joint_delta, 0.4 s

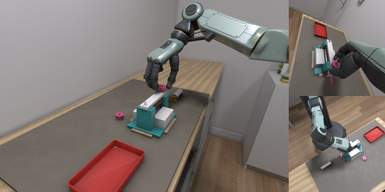R joints 21 38 69 36 -95 -68, 715 -116 126, 0 0 -100, 60 80 0, 33, tips 21 29 148, 31 81 150, 8 81 149, -13 52 68. Torso joints 691. Camera 522 415 334, 41 -82 -41, -89 -46 2

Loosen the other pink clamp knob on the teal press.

R468398679355605850501t499500500i500501500m500501500r500496511
